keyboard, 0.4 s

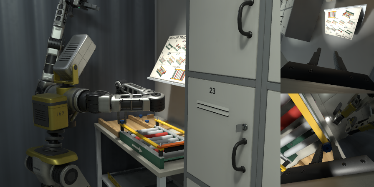R -108 441 1712, -1 100 0, -99 0 -15, 27. L -258 -207 1878, 93 28 -25, 22 13 97, 41. Camera 551, 0 16 99, 100 1 0

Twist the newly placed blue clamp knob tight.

R> e45 x10
